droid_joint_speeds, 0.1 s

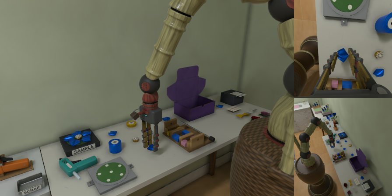R joints -32 21 36 99 -1 25 117, 458 266 65, 0 -1 -100, 100 9 0, 38. Torso joints 251. Base. Camera -166 703 564, 78 -52 -35, -57 -82 -3

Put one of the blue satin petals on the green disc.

[-0.38, 0.29, -0.19, -0.44, 0.03, 0.35, -0.99, 0.72, 0.000, 0.000, 0.000, 0.00]
